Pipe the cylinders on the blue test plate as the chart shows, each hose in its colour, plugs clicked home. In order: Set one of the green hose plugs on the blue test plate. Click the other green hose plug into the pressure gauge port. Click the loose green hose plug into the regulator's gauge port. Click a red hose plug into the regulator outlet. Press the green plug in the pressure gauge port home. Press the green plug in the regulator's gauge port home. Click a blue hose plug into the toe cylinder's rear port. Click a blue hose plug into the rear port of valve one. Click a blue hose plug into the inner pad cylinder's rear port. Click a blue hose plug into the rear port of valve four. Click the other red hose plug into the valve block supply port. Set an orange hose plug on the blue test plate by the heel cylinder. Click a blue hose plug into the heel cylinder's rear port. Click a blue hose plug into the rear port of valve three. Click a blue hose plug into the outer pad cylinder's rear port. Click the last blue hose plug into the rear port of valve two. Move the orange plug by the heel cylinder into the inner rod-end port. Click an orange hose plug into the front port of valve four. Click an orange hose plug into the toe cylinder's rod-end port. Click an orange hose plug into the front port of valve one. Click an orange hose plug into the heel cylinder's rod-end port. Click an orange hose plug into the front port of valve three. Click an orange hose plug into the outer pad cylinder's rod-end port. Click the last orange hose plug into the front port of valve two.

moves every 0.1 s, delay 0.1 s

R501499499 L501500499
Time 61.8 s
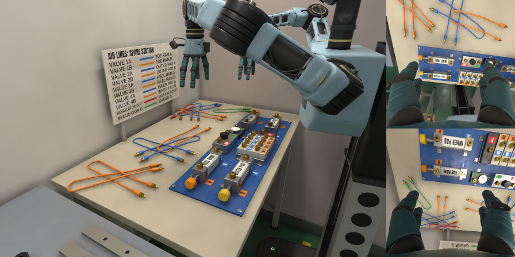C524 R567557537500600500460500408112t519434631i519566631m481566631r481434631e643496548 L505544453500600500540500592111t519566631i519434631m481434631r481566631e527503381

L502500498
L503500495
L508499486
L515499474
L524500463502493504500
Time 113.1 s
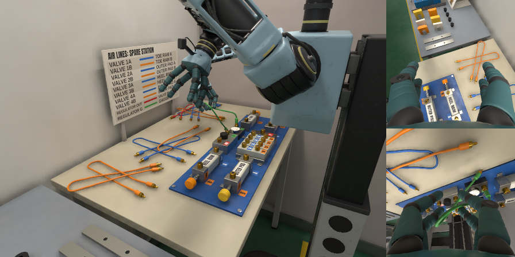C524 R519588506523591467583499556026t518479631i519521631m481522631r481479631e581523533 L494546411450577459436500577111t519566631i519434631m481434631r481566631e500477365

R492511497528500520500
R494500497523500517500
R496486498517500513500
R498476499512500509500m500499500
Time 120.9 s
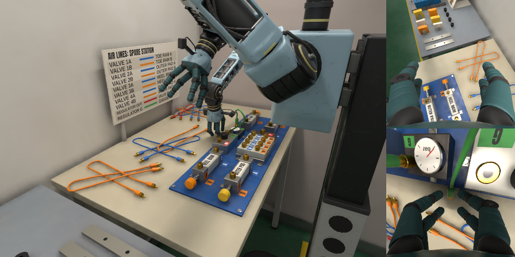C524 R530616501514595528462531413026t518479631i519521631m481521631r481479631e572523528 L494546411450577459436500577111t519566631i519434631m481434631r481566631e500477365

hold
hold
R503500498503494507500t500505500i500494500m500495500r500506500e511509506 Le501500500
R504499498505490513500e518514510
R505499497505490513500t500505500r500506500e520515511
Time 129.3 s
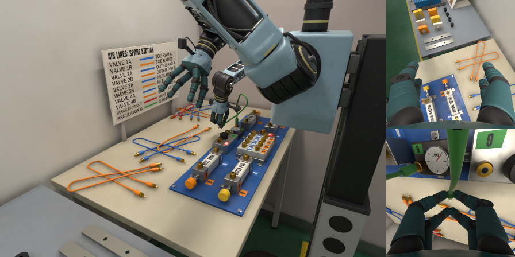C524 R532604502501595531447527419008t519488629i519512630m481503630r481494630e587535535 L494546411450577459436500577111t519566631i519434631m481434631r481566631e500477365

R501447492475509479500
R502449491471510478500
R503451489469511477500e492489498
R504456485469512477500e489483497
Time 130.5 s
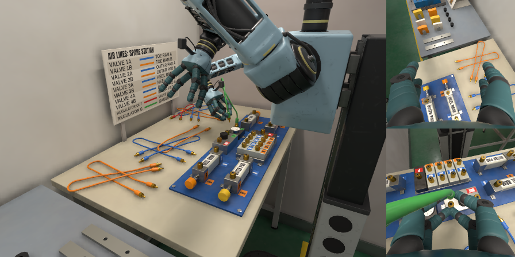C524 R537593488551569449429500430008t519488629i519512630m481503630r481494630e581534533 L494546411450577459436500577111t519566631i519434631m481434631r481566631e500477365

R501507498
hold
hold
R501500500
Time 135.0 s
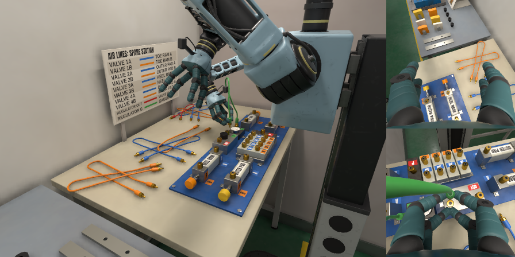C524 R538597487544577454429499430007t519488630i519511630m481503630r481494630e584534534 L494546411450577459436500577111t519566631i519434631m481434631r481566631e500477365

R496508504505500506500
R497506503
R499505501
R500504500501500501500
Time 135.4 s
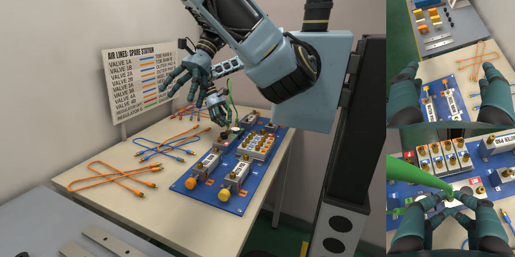C524 R537600488540582458429498430007t519488630i519511630m481503630r481494630e585534534 L494546411450577459436500577111t519566631i519434631m481434631r481566631e500477365

R501504499
R501504499t500528483i500457461
R501504499
hold
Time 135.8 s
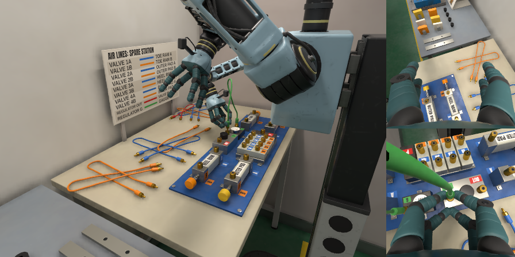C524 R536601488539582458429498430007t519488630i519511630m481503630r481494630e585534534 L494546411450577459436500577111t519566631i519434631m481434631r481566631e500477365

hold
hold
R501504499
R501507499
R501509499
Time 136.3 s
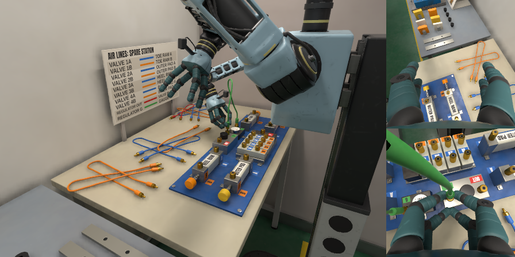C524 R536602488539582458429498430007t519488630i519511630m481503630r481494630e585534534 L494546411450577459436500577111t519566631i519434631m481434631r481566631e500477365

R501509499
R501508499
R502509499
R502510499
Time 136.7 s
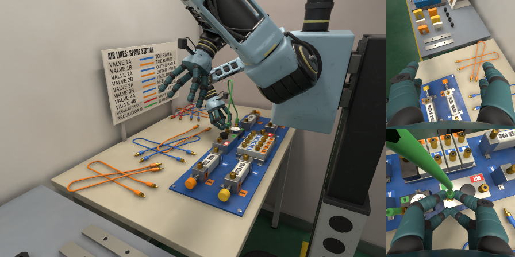C524 R536603488540582458429498430007t519487630i519511630m481503630r481494630e584535534 L494546410450577459436500577111t519566631i519434631m481434631r481566631e500477365

R501510499t499531480i500458465
R501508499
R502506499
R502503499501500501500
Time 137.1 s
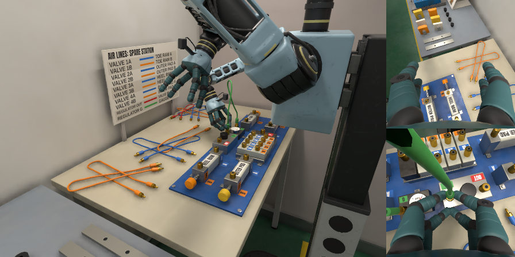C524 R536604488540582458429498430007t519488629i519511629m481503630r481494630e584536533 L494546410450577459436500577111t519566631i519434631m481434631r481566631e500477365

R502501499
hold
R501501499
hold
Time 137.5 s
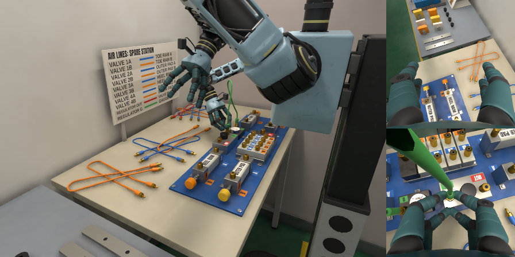C524 R536604488539582458429498430007t519488629i519511630m481503630r481494630e584536533 L494546411450577459436500577111t519566631i519434631m481434631r481566631e500477365

hold
R501501499t500516492i500475486m500477484r500524485
R501500499t501500500i500500499m500501500r500501500
Rt500498500i500502500m500502500r500498500
Rt500496500i500504500m500504500r500496500
R501499499t499492500i500507500m500512500r500489500
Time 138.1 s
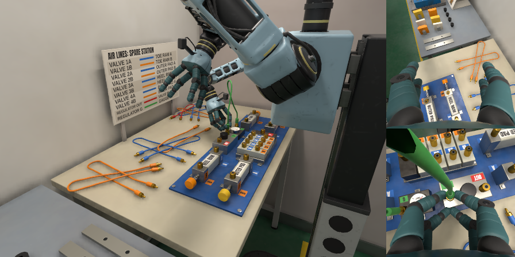C524 R536604488539582458429498430011t519486630i519513630m481506630r481493630e584536534 L494546411450577459436500577111t519566631i519434631m481434631r481566631e500477365

R500497501t499490501i500509501m500513501r500489501
R496489504t500495501i500506501m500512501r500490501
R493478508t500500501
R490458509
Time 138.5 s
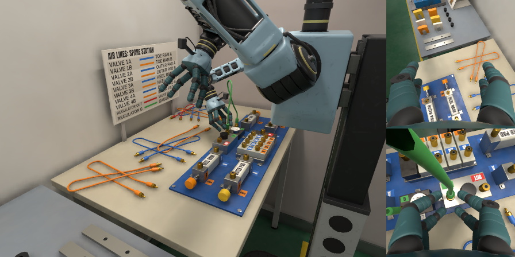C524 R536603489539582459429498430028t518477630i519521631m481517631r481483631e584535534 L494546411450577459436500577111t519566631i519434631m481434631r481566631e500477365

R491441510m500502500r500498500
R494435507
R497438504
R499452500
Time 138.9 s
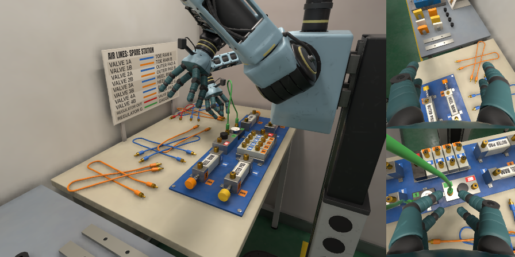C524 R533587492539582459429498430026t519479631i519521631m481521631r481479631e585529534 L494546411450577459436500577111t519566631i519434631m481434631r481566631e500477365

R500466499
R501481499
hold
R501497499
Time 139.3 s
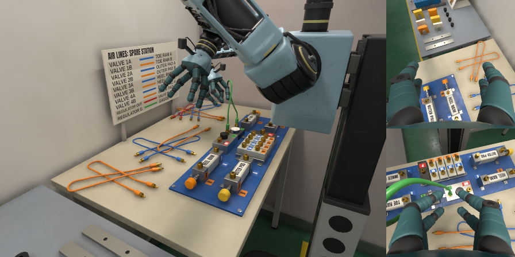C524 R533574492539582459429498430026t519479631i519521631m481521631r481479631e585524535 L494546411450577459436500577111t519566631i519434631m481434631r481566631e500477365

hold
hold
B501499500
B506492500
B515481500
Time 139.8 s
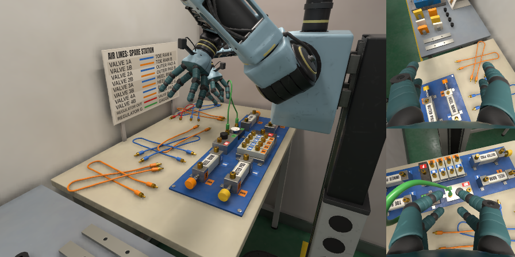C524 R533573492539582459429498430026t519479631i519521631m481521631r481479631e585524535 L494546411450577459436500577111t519566631i519434631m481434631r481566631e500477365

B524470500
B529464500
B529464500
B523471500
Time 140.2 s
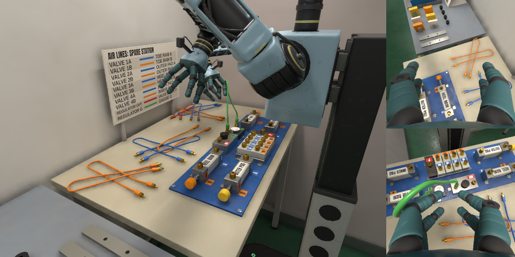C524 R530573506539582459429498430026t519479631i519521631m481521631r481479631e583524549 L492546424450577459436500577111t519566631i519434631m481434631r481566631e498477380

B513484501
hold
hold
hold
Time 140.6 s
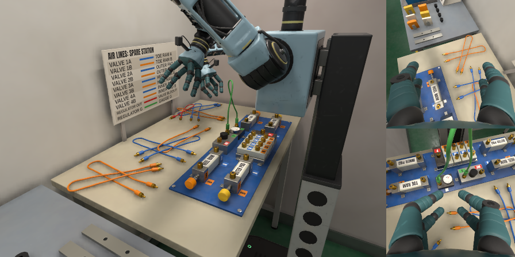C524 R529574518539582458429498430026t519479631i519521631m481521631r481479631e581524559 L490546436450576459436500577111t519566631i519434631m481434631r481566631e497477388

hold
hold
hold
hold
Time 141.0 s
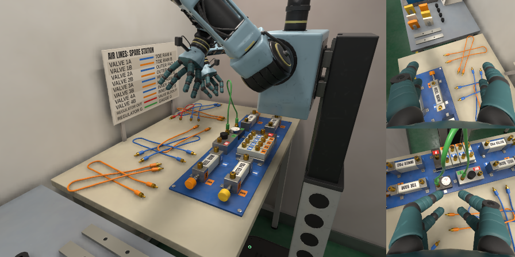C524 R529574516539582459429498429026t519479631i519521631m481521631r481479631e581524559 L490546434450577459436500577111t519566631i519434631m481434631r481566631e496477389

hold
hold
hold
hold
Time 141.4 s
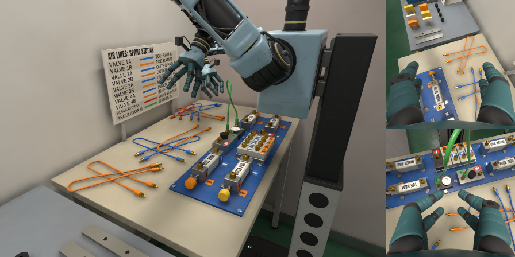C524 R529573516539582459429498429026t519479631i519521631m481521631r481479631e581524559 L491546434450577459436500577111t519566631i519434631m481434631r481566631e497477389

hold
R501499500
R500494503501500501500
R498487509502499502500
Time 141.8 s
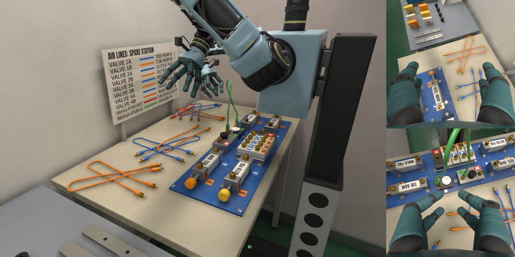C524 R529574517539582459429498429026t519479631i519521631m481521631r481479631e581524559 L490546435450577459436500577111t519566631i519434631m481434631r481566631e497477389

R494478522505499504500e502484500
R490471537507498507500e504478500
R485471553510497510500e503476499
R482474566513496513500
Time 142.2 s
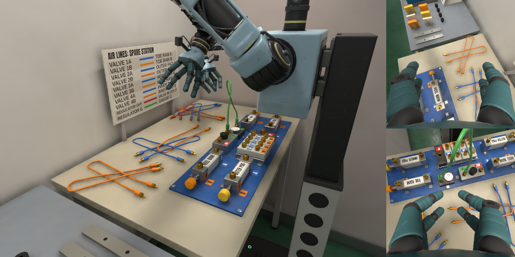C524 R527568523536585462430498429026t519479631i519521631m481521631r481479631e582520559 L490546435450577459436500577111t519566631i519434631m481434631r481566631e497477389

R480481574515496516500
R479487578517495517500
R480492578518495518500
R480493578519495519500
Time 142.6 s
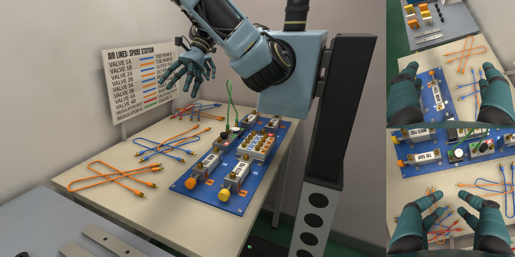C524 R520561546523594476433497426026t519479631i519521631m481521631r481479631e584515559 L490546435450577459436500577111t519566631i519434631m481434631r481566631e497477389

R480494578519495521500
R481495578519494522500
R481496577519494522500
R481499576519495522500
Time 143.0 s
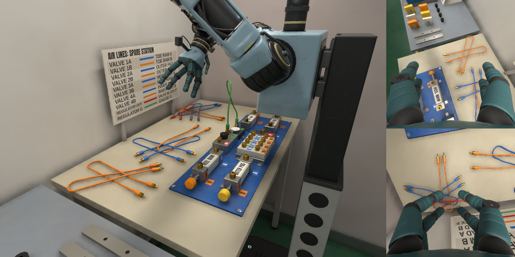C524 R512559573502600496438498421026t519479631i519521631m481521631r481479631e586514560 L490546435450577459436500577111t519566631i519434631m481434631r481566631e497477389

R482508574518495522500
R484521570517495522500
R487540557517495522500
R492558543516496521500
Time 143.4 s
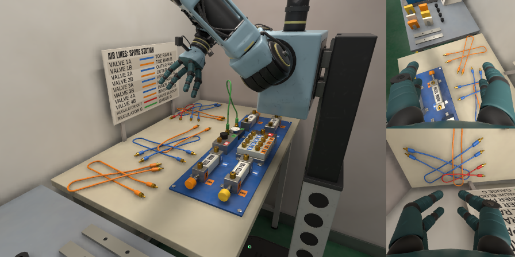C524 R506562598478597513443498418026t519479631i519521631m481521631r481479631e588517561 L490546435450577459436500577111t519566631i519434631m481434631r481566631e497477389

R497571526515496520500
R501578513513496519500
R502576504510496516500
R502569500507497512500
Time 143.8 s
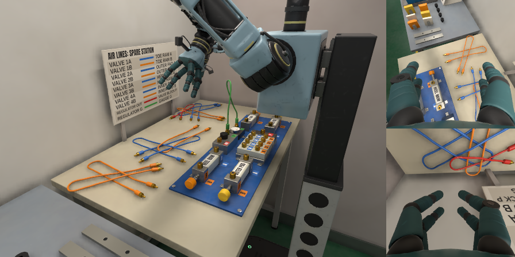C524 R503582610457586527447500415026t518479631i519521631m481521631r481479631e596527563 L491546435450577459436500577111t519566631i519434631m481434631r481566631e497477389

R501553498504498508500
R501537498
R501521497
R501509498
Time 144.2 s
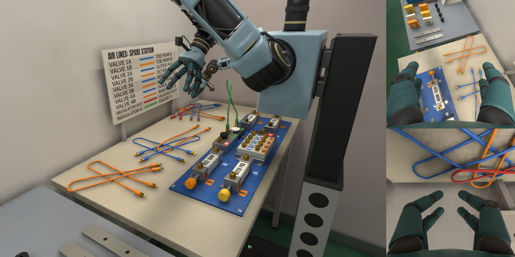C524 R503602611447579531450500414026t519479631i519521631m481521631r481479631e598534562 L490546435450577459436500577111t519566631i519434631m481434631r481566631e497477389

hold
hold
hold
hold
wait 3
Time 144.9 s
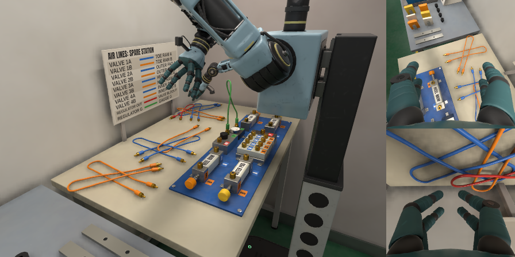C524 R503604611447579531450499414026t519479631i519521631m481521631r481479631e598535562 L491546435450577459436500577111t519566631i519434631m481434631r481566631e497477389

hold
R499502498
R498506498
R495514499
R493520501
R490522502
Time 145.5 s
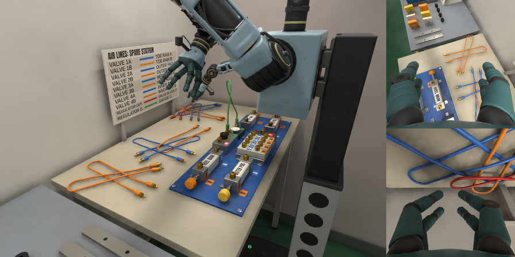C524 R502607611447579531450499414026t519479631i519521631m481521631r481479631e596536562 L491546435450577459436500577111t519566631i519434631m481434631r481566631e497477389

R490520503501500500500
R492514503
R495508502
R498504500
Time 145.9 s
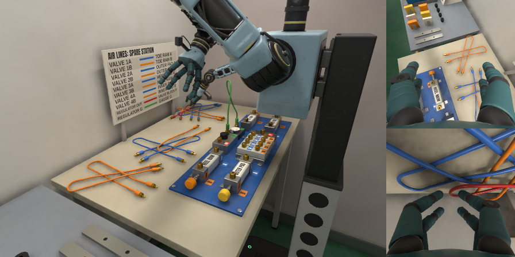C524 R499614612447579531450500413026t519479631i519521631m481521631r481479631e590540560 L490546435450577459436500577111t519566631i519434631m481434631r481566631e497477389

hold
hold
hold
Rt500504500i500496500m500495500r500505500
hold
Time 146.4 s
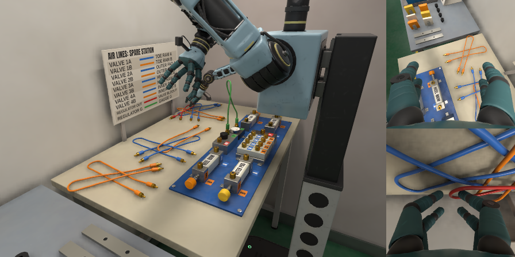C524 R498615612447579531450500414026t519479631i519521631m481521631r481479631e589541559 L491546435450577459436500577111t519566631i519434631m481434631r481566631e497477389

Rt500504500i500496500m500495500
Rt500504500i500496500m500495500r500505500
Rt500504500i500496500m500495500r500505500
Rt500504500i500496500m500495500r500505500
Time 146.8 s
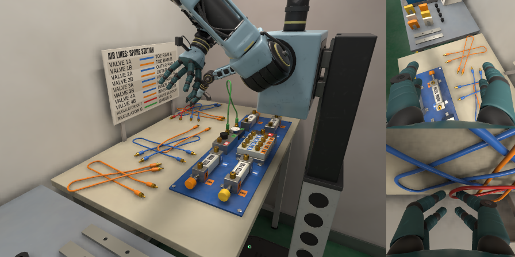C524 R498615612447579531450500414016t519485631i519517631m481515631r481485631e589541559 L491546435450577459436500577111t519566631i519434631m481434631r481566631e497477389

Rt500504500i500496500m500495500r500505500
Rt500504500i500496500m500495500r500505500
Rt500504500i500496500m500495500r500505500
Rt500504500i500496500m500495500r500505500
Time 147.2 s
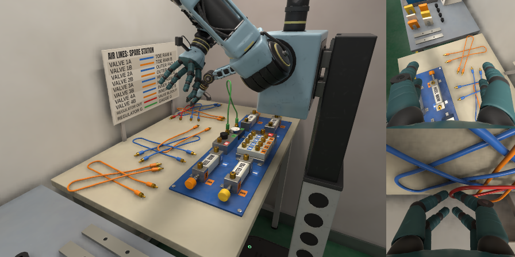C524 R498615612447579531450500414007t518489631i519512631m481510631r481490631e589541559 L490546435450577459436500577111t519566631i519434631m481434631r481566631e497477389

Rt500504500i500496500m500495500r500505500
Rt500505500i500495500m500495500r500505500
Rt500506500i500494500m500494500r500506500
Rt500506499i500499499m500493499r500507499
